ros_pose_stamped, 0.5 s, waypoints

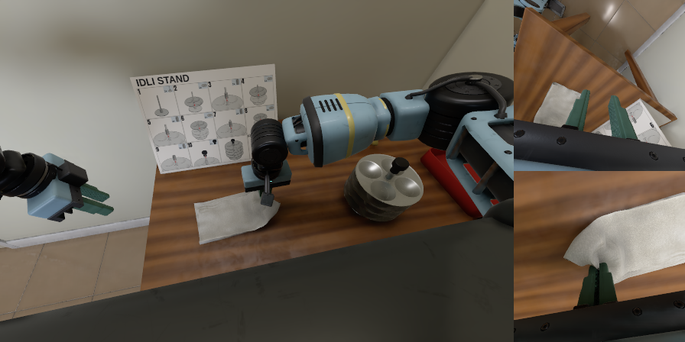R 424 -90 72, 0 1 -100, -2 100 1, 3. L 419 271 174, 12 -24 -97, 91 41 1, 29. Base. Camera 156 -14 563, 58 -12 -80, -20 -98 0
right_pose: {position: {x: 0.4244, y: -0.0896, z: 0.0719}, orientation: {x: 0.008, y: -1.000, z: -0.004, w: 0.000}}
right_gripper: {position: 0.0028}
left_pose: {position: {x: 0.4185, y: 0.2710, z: 0.1735}, orientation: {x: 0.538, y: 0.833, z: -0.068, w: 0.113}}
left_gripper: {position: 0.0293}
base: {forward: 0.0000, left: 0.0000, turn_left: 0.000}

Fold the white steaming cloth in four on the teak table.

right_pose: {position: {x: 0.4235, y: -0.0737, z: 0.0873}, orientation: {x: 0.019, y: -1.000, z: 0.013, w: 0.000}}
right_gripper: {position: 0.0052}
left_pose: {position: {x: 0.4185, y: 0.2710, z: 0.1733}, orientation: {x: 0.538, y: 0.833, z: -0.068, w: 0.113}}
